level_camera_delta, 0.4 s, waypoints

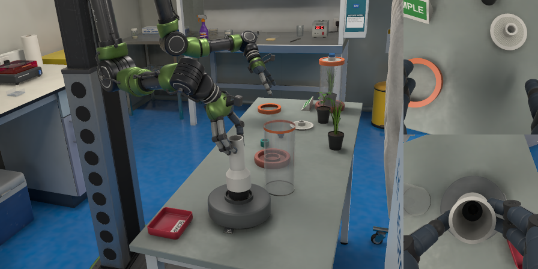R 58 478 1063, 33 91 -24, -59 0 -81, 35, tips 0 -25 145, 12 26 146, -12 26 146. L 266 550 1810, 46 88 -11, -19 -2 -98, 126, tips 0 75 145, 12 -74 147, -12 -74 147. Camera 695, -3 38 92, 100 7 0

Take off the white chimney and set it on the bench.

R538464468500501500485t500516495i500487497m500488496 L500500500
